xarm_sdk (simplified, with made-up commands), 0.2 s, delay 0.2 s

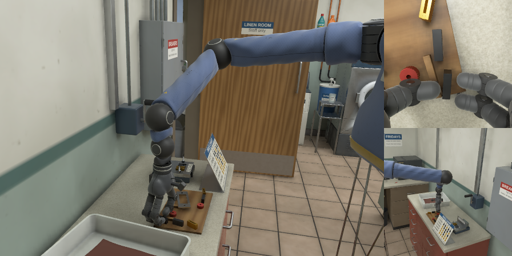R 749 -187 25, 1 1 -100, 50 87 1, 19, tips 0 -21 159, 15 20 160, -15 20 160. Camera 676 745 650, -2 -95 -30, -100 1 3
arm.set_servo_cartesian([749.4, -187.5, 25.0, 179.5, 0.2, 150.2])
arm.set_gripper_position(107)
arm.move_thumb(0.0, -21.4, 158.6)
arm.move_index(15.2, 20.4, 160.4)
arm.move_middle(-15.2, 20.2, 160.5)

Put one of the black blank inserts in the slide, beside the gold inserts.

arm.set_servo_cartesian([749.1, -187.4, 25.1, 179.5, 0.2, 150.2])
arm.set_gripper_position(31)
arm.move_thumb(0.0, -13.8, 158.7)
arm.move_index(15.2, 13.4, 160.4)
arm.move_middle(-15.2, 12.3, 160.5)
